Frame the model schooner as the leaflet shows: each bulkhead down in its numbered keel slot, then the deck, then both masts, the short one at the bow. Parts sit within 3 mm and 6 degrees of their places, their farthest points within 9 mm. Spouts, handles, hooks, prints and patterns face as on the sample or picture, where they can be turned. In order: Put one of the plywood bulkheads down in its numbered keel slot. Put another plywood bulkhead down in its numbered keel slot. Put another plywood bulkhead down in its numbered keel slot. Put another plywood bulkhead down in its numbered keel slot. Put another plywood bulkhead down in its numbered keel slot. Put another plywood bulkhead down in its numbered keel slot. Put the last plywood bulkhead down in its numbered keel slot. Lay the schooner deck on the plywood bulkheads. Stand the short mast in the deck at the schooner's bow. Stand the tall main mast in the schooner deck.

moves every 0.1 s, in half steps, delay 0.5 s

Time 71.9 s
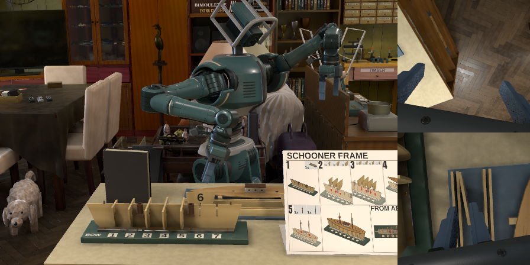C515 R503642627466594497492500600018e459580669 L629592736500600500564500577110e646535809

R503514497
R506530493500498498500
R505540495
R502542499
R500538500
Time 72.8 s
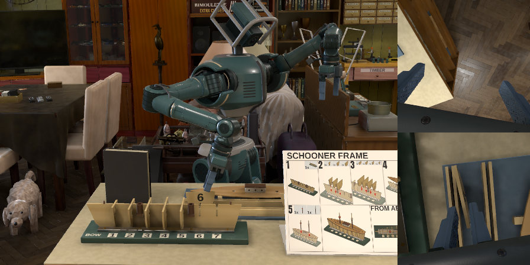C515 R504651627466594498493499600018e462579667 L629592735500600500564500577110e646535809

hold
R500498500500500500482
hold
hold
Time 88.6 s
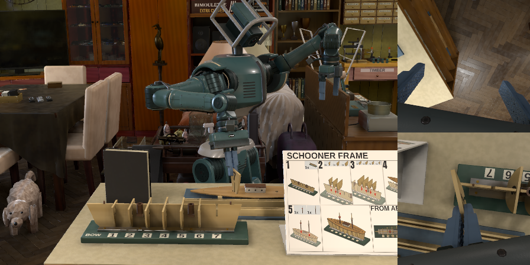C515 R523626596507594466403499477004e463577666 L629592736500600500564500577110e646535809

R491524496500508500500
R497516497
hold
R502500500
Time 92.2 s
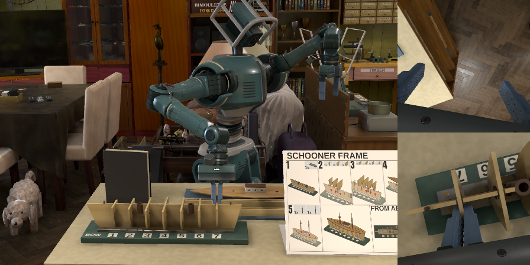C515 R512650591498594465400500504004e465579665 L629592736500600499564500577110e646535809

hold
hold
hold
R500480500
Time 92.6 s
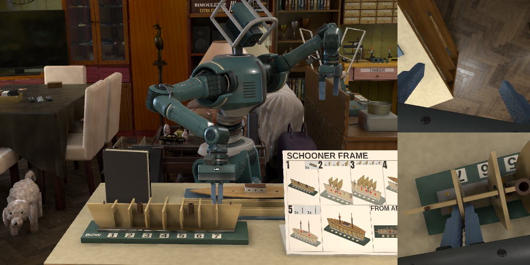C515 R513650591499594465400500504015e465579665 L629592736500600500564500577110e646535809

R500458500
R501442504
R505440512502500500540
R513460528504500501540
R523482547504500501540
R534502571506500500540
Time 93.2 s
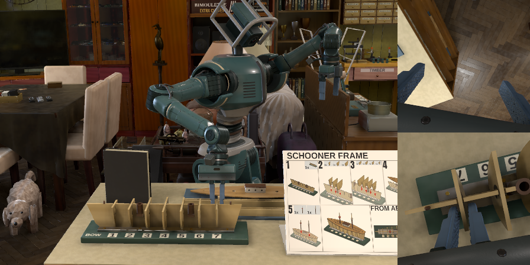C515 R513647591499594465400500504015e464578666 L629592735500600500564500577110e646535809

R544512588510500501540
R547516597510502501540
R551516600510502501540
R549516599510500501537
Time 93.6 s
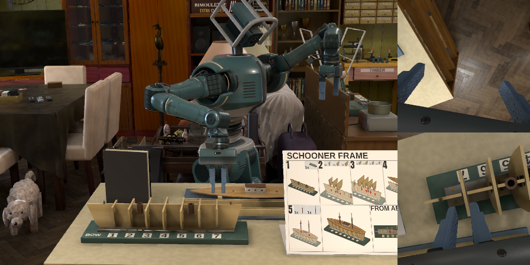C515 R515637596499594467400500504028e462578667 L629592736500600500564500577110e646535809

R551516600511500499500
R549518599511502499500
R550518602510502501500
R549516599510500501500
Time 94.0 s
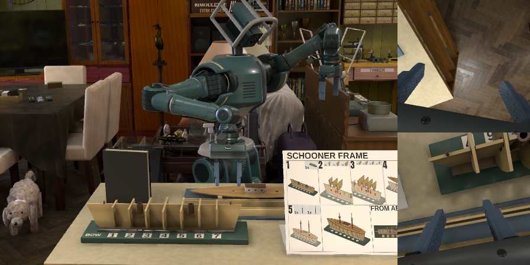C515 R524639614498596472400500505064e461579668 L629592736500600500564500577110e646535809

R548516595511500499500e539490477 Le500500500
R545520590511500499500
R541524581508502500500
R527530556
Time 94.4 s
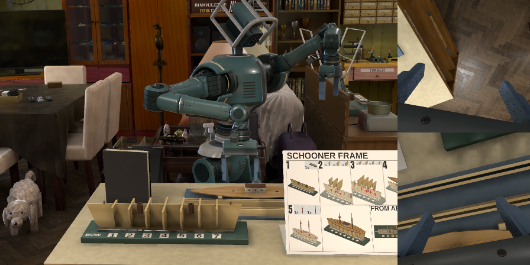C515 R535643636499598479400500506097e464578665 L629592736500600500564500577110e646535809

R515528529504500499500
R506518510
hold
R500500500
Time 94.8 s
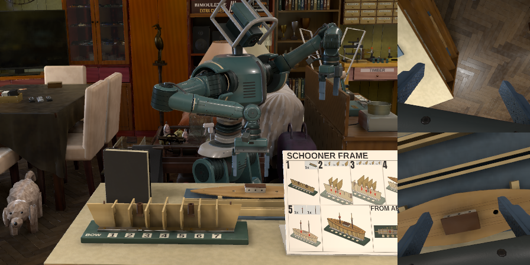C515 R546647656499599486400500506097e474577660 L629592736500600500564500577110e646535809

hold
R500502500
R500514500
R500528500500498500500
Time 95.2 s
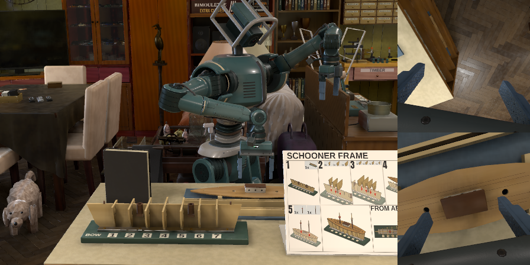C515 R548652662499599488400500507097e477577658 L629592735500600500564500577110e646535809

R500538500
R502540499
R500536500
R500528500
R500514500
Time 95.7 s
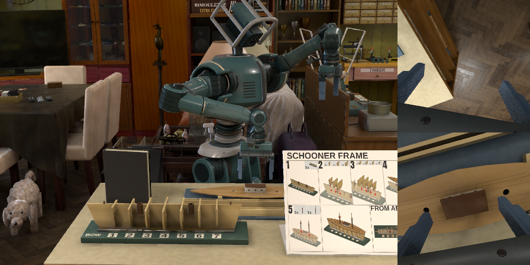C515 R548654662499599489400500506097e477578658 L629592736500600500564500577110e646535809

hold
hold
R500500500498500500460
R500500500498500500460
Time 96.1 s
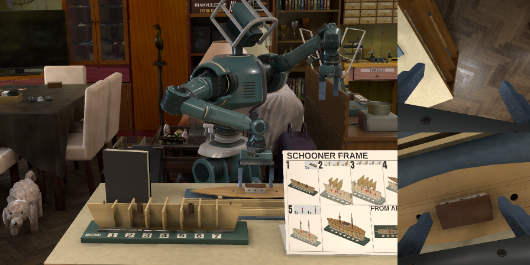C515 R549662662499599489400500506097e480579657 L629592736500600500564500577110e646535809

R500500500500500500460
R500500498500500500460
R500500498500500500460
R500500500500500500490
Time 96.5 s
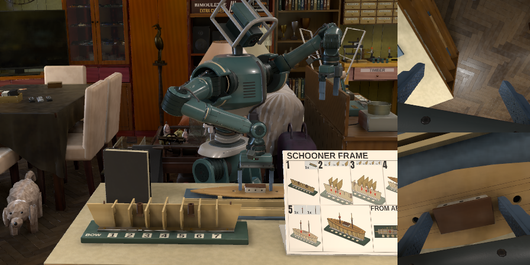C515 R549663662500599488400500506092e480580657 L629592736500600500564500577110e646535809

R500500500500500500490
R500500500500500500490
hold
hold
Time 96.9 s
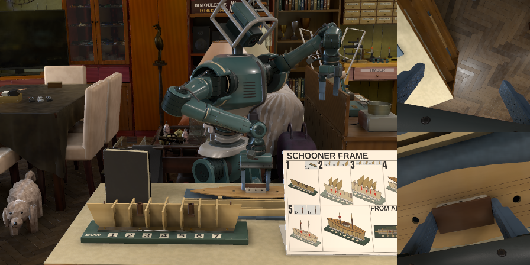C515 R549663662500599488400500506074e480580657 L629592736500600500564500577110e646535809

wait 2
R500480500
R500456500
R500430502
R498416501e479478509 Le500500500
R490424491
R479442478
R461464459502500500500
R443480442
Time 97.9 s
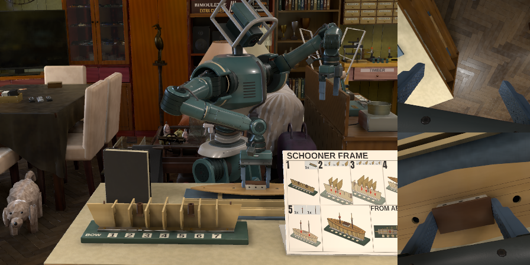C515 R549657662500599488400500506074e477578658 L629592735500600500564500577110e646535809

R431488433
R426490425
R424490425500498500500
R425490423
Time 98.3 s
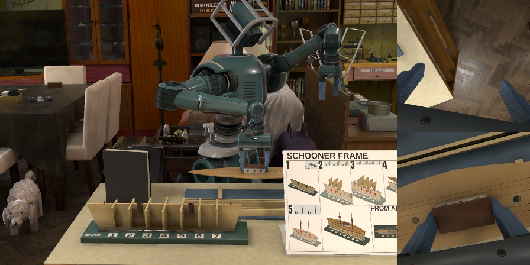C515 R545642659500599488400500506074e469576662 L629592736500600500564500577110e646535809

R424490425e469516531
R424492425
R427492423
R426490425
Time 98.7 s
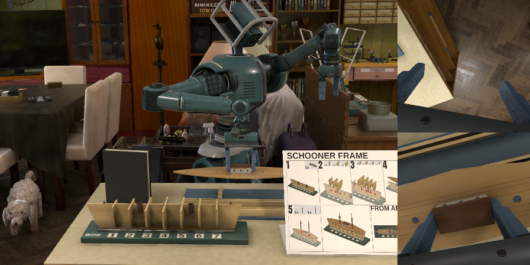C515 R530639644500599489400500505074e457580671 L629592736500600499564500577110e646535809

R425490423
R425490423498498500500
R427490423e505502495
R427490423e514504487
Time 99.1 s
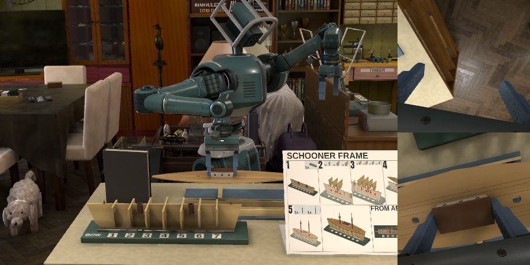C515 R514637628499599489400500505074e451582677 L629592736500600499564500577110e646535809

R427490423
R429492424
R435500432
R445508441
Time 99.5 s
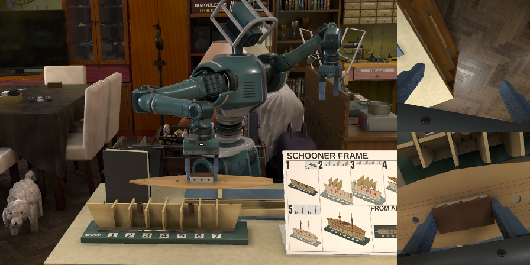C515 R497635611500599489400500504074e451582677 L629592736500600500564500577110e646535809

R464518462
R486522482
R498516493
hold
